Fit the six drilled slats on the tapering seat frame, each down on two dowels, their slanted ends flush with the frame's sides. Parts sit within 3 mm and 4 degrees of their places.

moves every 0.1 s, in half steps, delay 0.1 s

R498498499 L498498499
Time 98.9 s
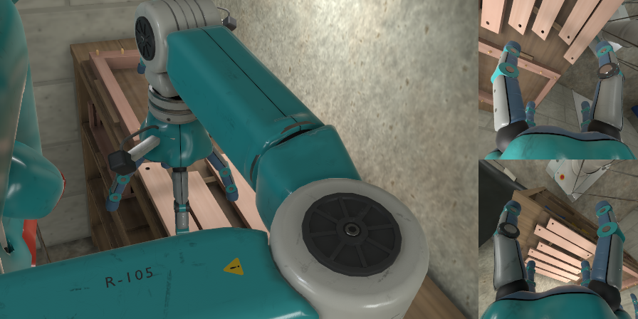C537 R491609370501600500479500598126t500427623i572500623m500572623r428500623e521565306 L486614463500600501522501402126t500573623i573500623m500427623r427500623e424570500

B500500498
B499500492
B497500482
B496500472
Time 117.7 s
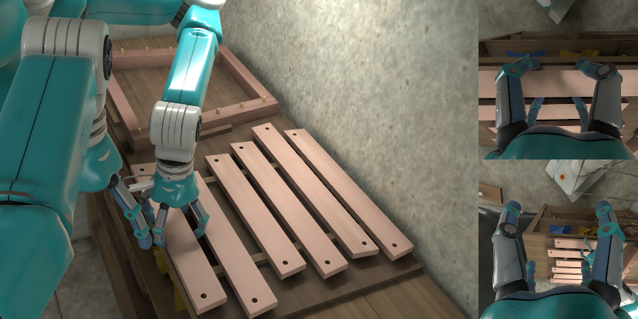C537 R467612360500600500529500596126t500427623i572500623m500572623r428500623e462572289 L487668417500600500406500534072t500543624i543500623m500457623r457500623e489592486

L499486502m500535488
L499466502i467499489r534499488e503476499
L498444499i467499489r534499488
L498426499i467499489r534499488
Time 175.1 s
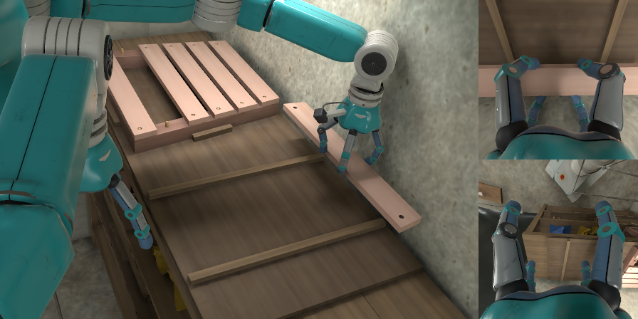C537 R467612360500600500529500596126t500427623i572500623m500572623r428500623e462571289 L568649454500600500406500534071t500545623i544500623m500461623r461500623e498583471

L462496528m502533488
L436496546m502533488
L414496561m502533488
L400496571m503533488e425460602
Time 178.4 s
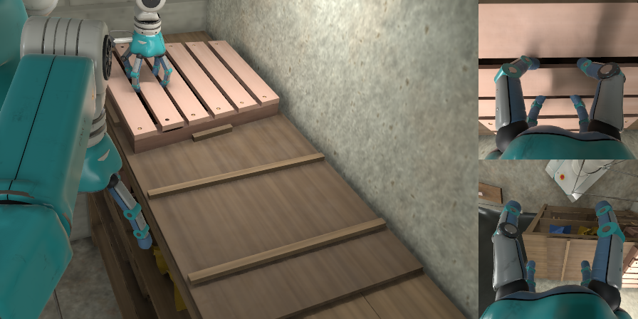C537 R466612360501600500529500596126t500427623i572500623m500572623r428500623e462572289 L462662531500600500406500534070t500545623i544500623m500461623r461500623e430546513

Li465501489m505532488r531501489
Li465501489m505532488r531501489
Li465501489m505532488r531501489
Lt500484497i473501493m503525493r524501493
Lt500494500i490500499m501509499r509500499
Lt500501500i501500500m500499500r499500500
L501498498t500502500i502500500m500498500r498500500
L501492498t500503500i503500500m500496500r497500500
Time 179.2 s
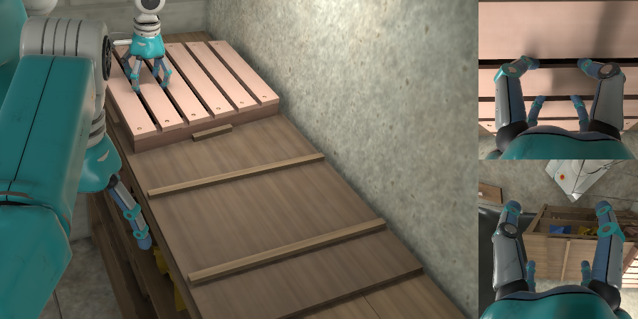C537 R466612360501600500529500596126t500427623i572500623m500572623r428500623e462572289 L462662531500600501406500534072t500546623i545500623m500461623r461500623e430546513

L503476499t500504500i505500500m500496500r496500500
L504456498m500496500r496500500
L510434492t500503500i503500500m500497500r496500500
L518426481t500499500i499500500m500495500r494500500
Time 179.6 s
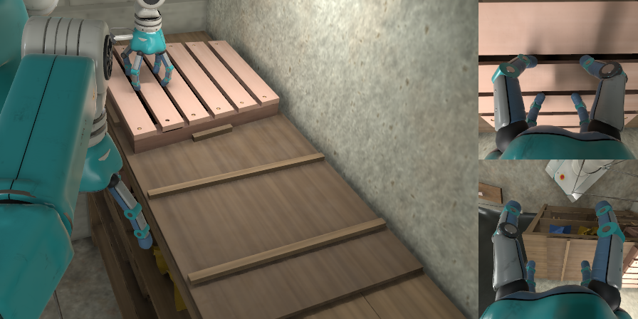C537 R466612360500600500529500596126t500427623i572500623m500572623r428500623e462572289 L463656531500600500406500535079t500550623i549500623m500457623r457500623e425541511

L538434465t500498500i499500500
L555446450r497500500
L563456441
L563466441
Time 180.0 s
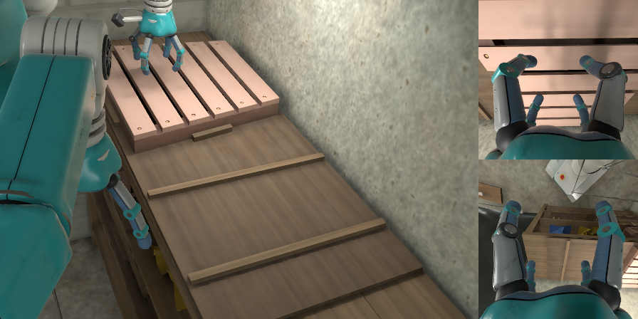C537 R466612360501600500529500596126t500427623i572500623m500572623r428500623e462572289 L472642522500600500406500535082t500549623i549500623m500453623r452500623e423537509

L550474454
L534480470
L517488485
hold
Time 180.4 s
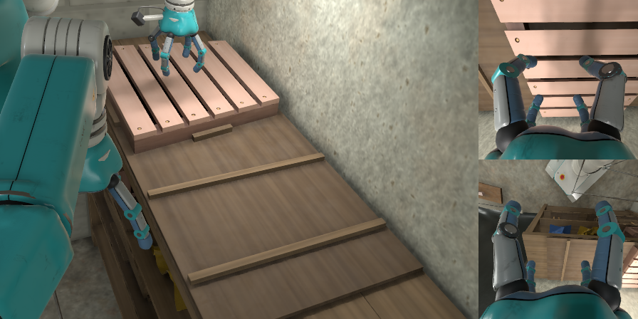C537 R466612360501600500529500596126t500427623i572500623m500572623r428500623e462572289 L482638513500600500406500535082t500548623i549500623m500453623r453500623e426538509

L498498499
hold
hold
hold
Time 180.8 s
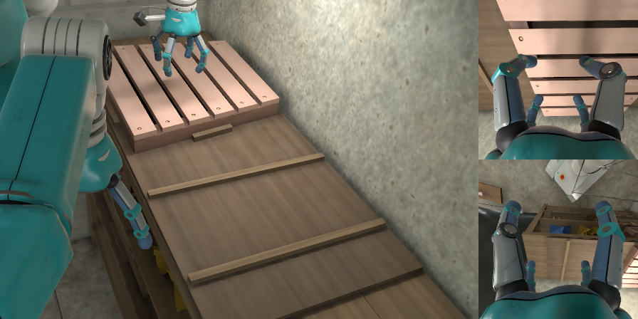C537 R466612360501600500529500596126t500427623i572500623m500572623r428500623e462572289 L482638513500600500406500535082t500548623i549500623m500453623r453500623e426538509

hold
hold
L500496500
hold
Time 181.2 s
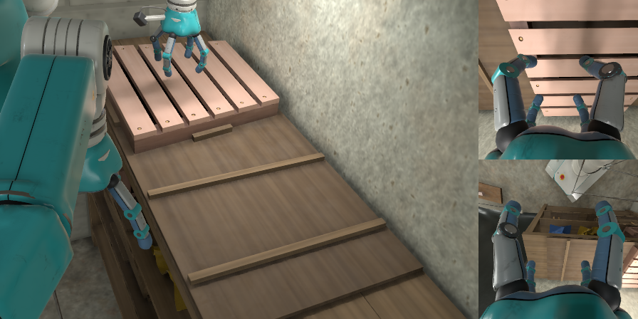C537 R466612360500600500529500596126t500427623i572500623m500572623r428500623e462572289 L482638513500600500406500535082t500548623i549500623m500453623r453500623e426538509

done
